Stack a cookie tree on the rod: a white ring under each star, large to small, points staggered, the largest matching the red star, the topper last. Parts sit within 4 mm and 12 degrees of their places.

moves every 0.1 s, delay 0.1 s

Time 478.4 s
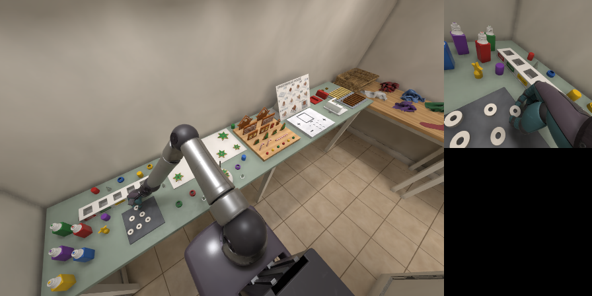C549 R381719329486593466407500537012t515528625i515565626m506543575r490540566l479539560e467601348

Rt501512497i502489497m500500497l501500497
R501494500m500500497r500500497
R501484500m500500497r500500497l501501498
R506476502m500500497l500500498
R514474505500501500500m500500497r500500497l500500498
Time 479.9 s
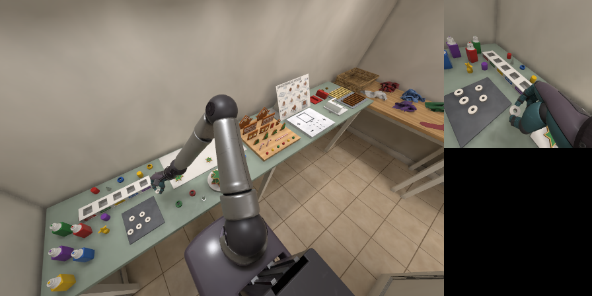C549 R418693344481593468413500549010t515529624i516564625m506545563r490542556l478542551e503574351

R559472521500507500500
R559473520500508499500
R553475518500507499500
R545479515500506500500
R540481514500505500500
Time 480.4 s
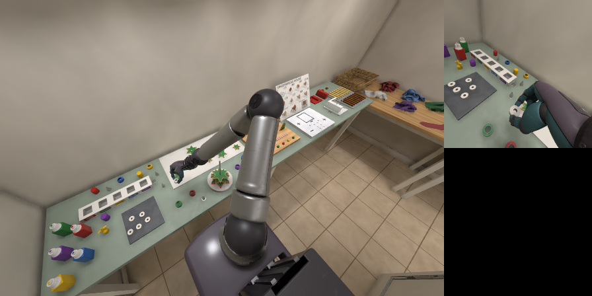C549 R442681353478593470419500559010t515529624i515564625m506545563r490543556l478542551e534567346

R540481514500505500500
R545478516500506500500
R551475517499506500500
R556474519499506500500
R559475521500506500500
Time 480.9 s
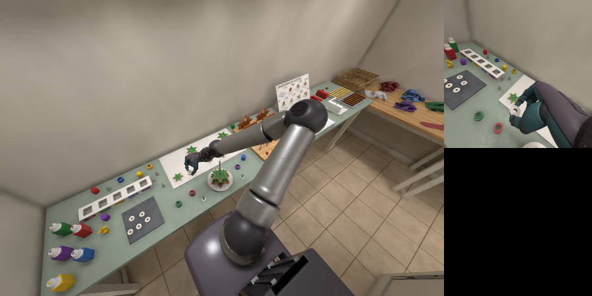C549 R459673359476593472424500565010t515529624i515564625m506545563r490543556l478542551e560570334

R561477522500506500500e557524453
R562481522500506500500e550526454
R558486520500505500500
R551493518500504500500
R538498513
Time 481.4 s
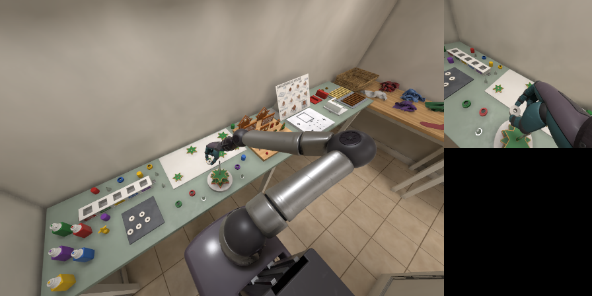C549 R486663370473593474431500572010t515529624i515564625m506545563r490543556l478542551e584580315

R523500508
R511501504
R504501501
hold
R501500499500501500500
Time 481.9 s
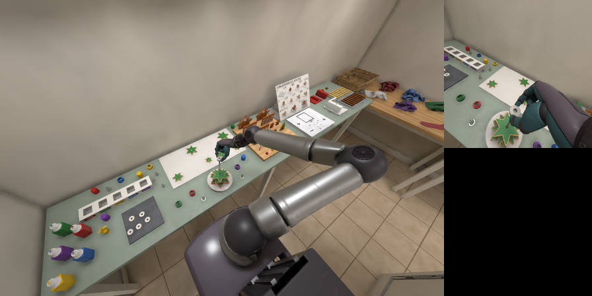C549 R496663374473593475432500573010t515529624i515564625m506545563r490543556l478542551e589585310

R500500499
hold
hold
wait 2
R498499499
R498500499
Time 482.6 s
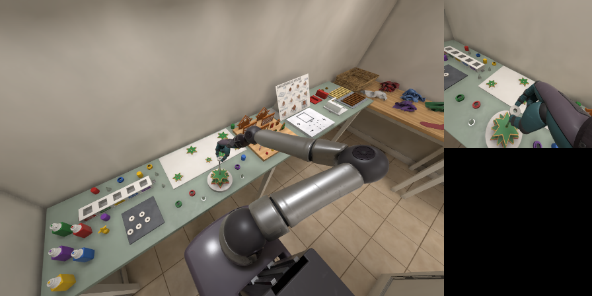C549 R497663374472593475433500574010t515529624i515564625m506545563r490543556l478542551e589585309

R498500499
hold
hold
R499505499
R499511499
R499515499
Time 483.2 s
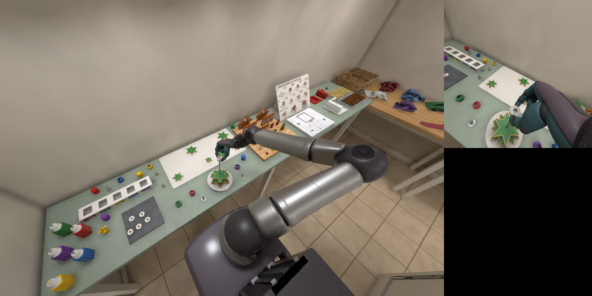C549 R496663374472593475433500574010t515529624i515564625m506545563r490543556l478542551e589584310

R500516499
R500516499
R500518499
R500526499
R499534499e501520513
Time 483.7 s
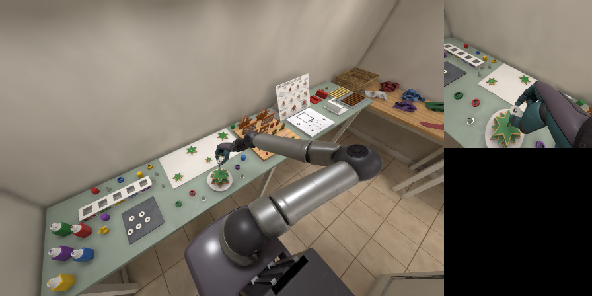C549 R497671374472593475433500574010t515529624i515564625m506545563r490543556l478542551e589587312

R499543499t500510497
R499548499
R500549499
R500547499
R500538499
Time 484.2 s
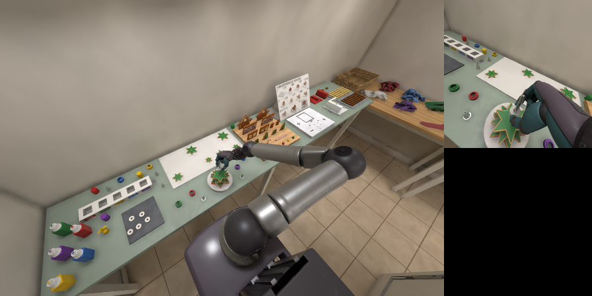C549 R496688374472593475433500574010t515529624i515564625m506545563r490543556l478542551e589597319

R499528499
R500516499
R500507499
hold
hold
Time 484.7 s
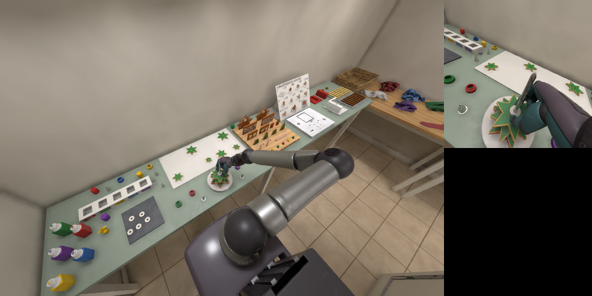C549 R497700374472593475433500574010t515529624i515564625m506545563r490543556l478542551e589604323

hold
Rt501505499i501494499
Rt500499500i500499500
Rt500498500i500502500
Rt500496500i500504500
Rt500490500i500511500m500500502r500499502l500499501
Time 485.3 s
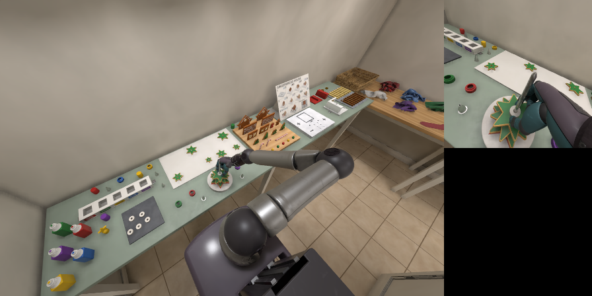C549 R497700374472593475433500574014t514527624i515566626m506545563r490543556l478542551e589604323

Rt500480500i500521499m500497504r500496503l500500503
Rt500483500m500498508r500499505l500499504
Ri500510500m500499507r500499503
Rm500501506r500501505l501498504
hold
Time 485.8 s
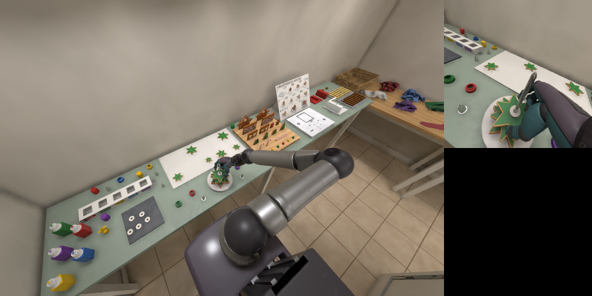C549 R497700374472593475433500574042t514507624i515587625m506543571r490541561l478541555e589604323

Rm500501502r500501503l501499503
Rr500500502
R500495500
R502485502500501500500l500500501
R505475511500504500500r500499501
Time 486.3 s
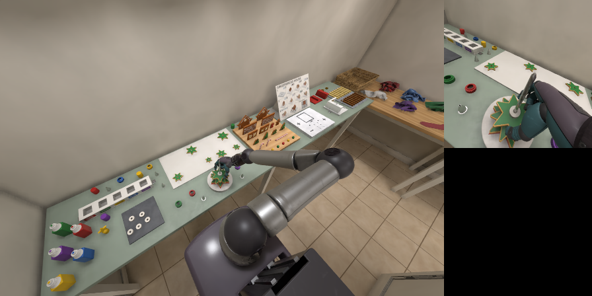C549 R497699374472593475433500574044t515507624i515587626m506544574r490541565l479539559e589604323

R507467524500508500500e498480495
R508467539500512500500
R508472551500516500500
R507479557500519500500
R505486559500522500500
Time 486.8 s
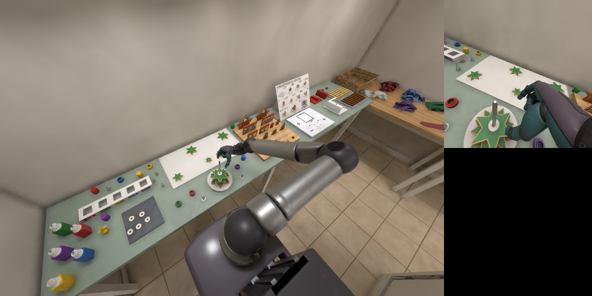C549 R500687389469593479445500583044t515507624i515587626m506544574r490540566l478539560e587596323

R503491558501523500500
R502495556501523500500
R502499554501523500500
R502502552500522499500
R501504550500522499500
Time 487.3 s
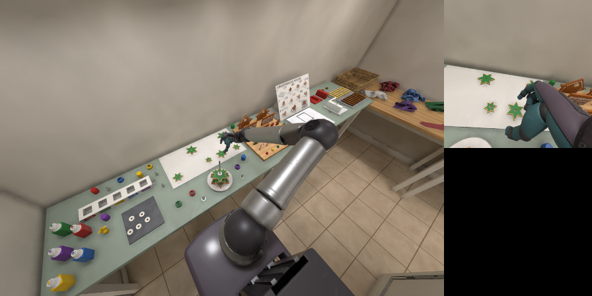C549 R501685411464593489472500596044t515507624i515587626m506544574r490540566l479539560e572584335

R501505550501523499500
R500507549501523499500
R500509549501523499500
R500512549501523499500
R501515550501523499500
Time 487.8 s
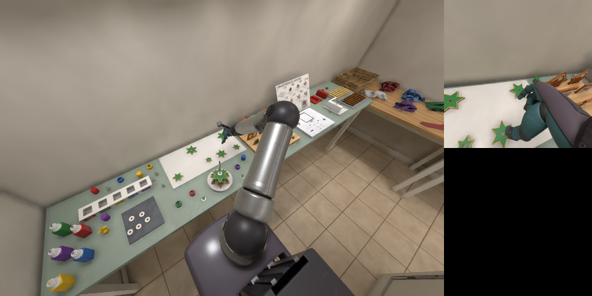C549 R501688436463593502509501600044t515507624i515587626m506544574r490540566l479539560e546578348

R501519551501523499500
R501522553501523499500
R500528553501522499500
R499533552501521499500
R499537545500518499500
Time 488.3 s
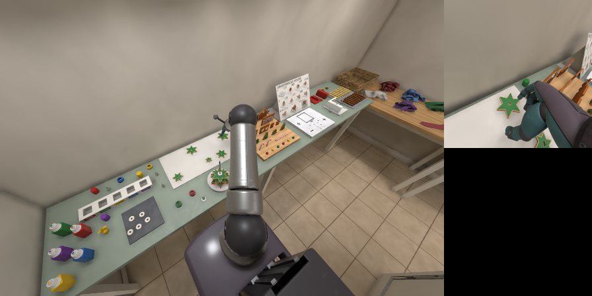C549 R502697460466593515541500591044t515507624i515587626m506544574r490540566l479539560e518588359

R499537533500514499500
R499532520500510499500
R500523508
R501513502500503500500
hold
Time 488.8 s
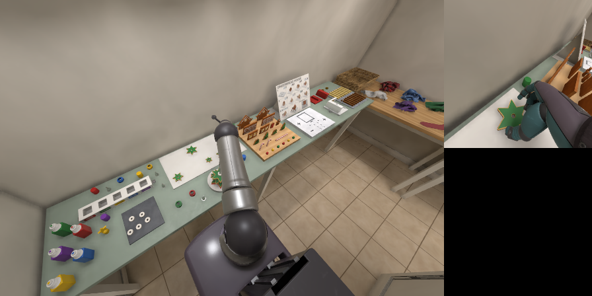C549 R501710472469593520555500583044t515507624i515587626m506544574r490540566l479539560e504612363

R501503498500501500500
hold
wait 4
R501498499
hold
hold
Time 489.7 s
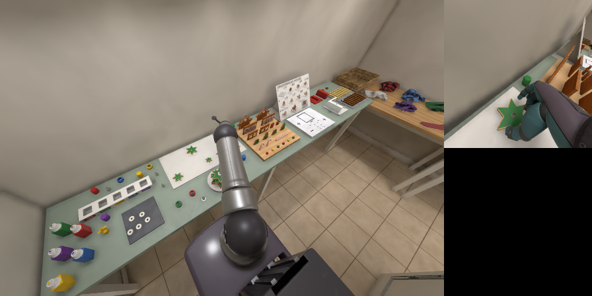C549 R501712472469593521557500582044t515507624i515587626m506544574r490540566l479539560e503614364

R501507498
R501514497501501500500
R501518497
R500516498
R500511498
